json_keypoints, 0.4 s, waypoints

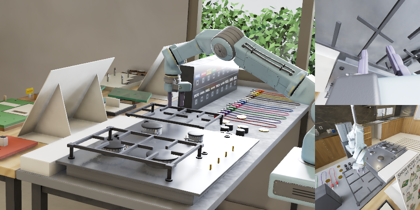R 702 -185 95, -1 -1 -100, -70 -72 1, 40. Base. Camera -160 1706 585, 43 -87 -23, -89 -45 5
{"arm": {"points": [703.5, -184.0, 215.0, 723.3, -163.8, 94.6, 681.6, -206.7, 95.5]}, "base": [0.0, 0.0, 0.000]}

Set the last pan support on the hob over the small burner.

{"arm": {"points": [709.3, -212.6, 196.4, 729.5, -192.7, 76.0, 687.8, -235.5, 76.8]}, "base": [0.0, 0.1, 0.000]}
